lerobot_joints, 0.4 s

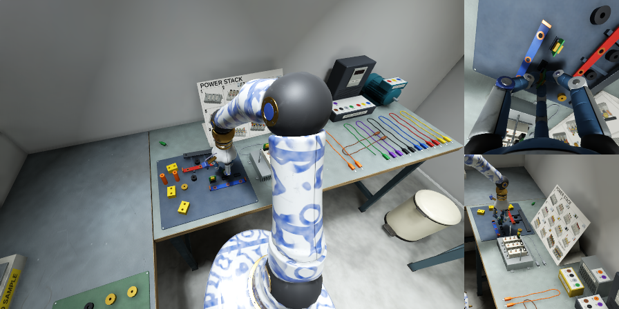R joints 4 24 17 113 -9 44 12, 471 71 66, 1 0 -100, 100 9 1, 12, tips 0 -12 146, 12 7 146, -13 7 146. Torso joints 523. Base. Camera 16 135 690, 64 -13 -76, -20 -98 0
{"j1.pos": 4.3, "j2.pos": 23.5, "j3.pos": 16.7, "j4.pos": 113.3, "j5.pos": -9.4, "j6.pos": 43.9, "j7.pos": 12.4, "grip.pos": 8, "thumb_x.pos": 0.0, "thumb_y.pos": -12.3, "thumb_z.pos": 145.8, "index_x.pos": 12.3, "index_y.pos": 6.9, "index_z.pos": 146.1, "middle_x.pos": -12.9, "middle_y.pos": 7.2, "middle_z.pos": 146.2, "t1.pos": 522.6, "forward.pos": 0.0, "left.pos": 0.0, "turn_left.pos": 0.0}

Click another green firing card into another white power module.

{"j1.pos": 10.9, "j2.pos": 18.2, "j3.pos": 16.6, "j4.pos": 107.2, "j5.pos": -5.9, "j6.pos": 55.4, "j7.pos": 2.4, "grip.pos": 0, "thumb_x.pos": 0.0, "thumb_y.pos": -3.4, "thumb_z.pos": 141.0, "index_x.pos": 0.2, "index_y.pos": 0.7, "index_z.pos": 139.2, "middle_x.pos": -0.7, "middle_y.pos": 1.0, "middle_z.pos": 139.2, "t1.pos": 522.5, "forward.pos": -0.1, "left.pos": 0.0, "turn_left.pos": 0.0}
